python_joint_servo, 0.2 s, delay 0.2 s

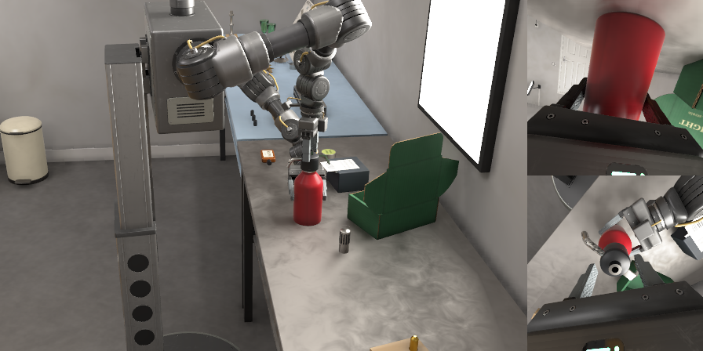R joints 110 -3 -127 115 -49 3 -125, 407 -40 228, 1 0 -100, 53 85 0, 66. L joints 47 24 -95 80 -15 30 35, 406 -46 87, -17 -95 -26, 98 -18 0, 86. Torso joints 921. Base. Camera -110 -1783 1026, 19 88 -43, 98 -21 1
right.servo_j([1.914, -0.048, -2.208, 2.009, -0.848, 0.056, -2.186])
right.gripper.move(0.066)
left.servo_j([0.819, 0.420, -1.658, 1.398, -0.267, 0.516, 0.618])
left.gripper.move(0.086)
torso.move(0.921)
base.move(0.000, 0.000, 0.000)

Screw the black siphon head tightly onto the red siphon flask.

right.servo_j([1.886, -0.095, -2.302, 1.974, -0.761, 0.026, -2.877])
right.gripper.move(0.038)
left.servo_j([0.819, 0.419, -1.658, 1.396, -0.268, 0.516, 0.620])
left.gripper.move(0.071)
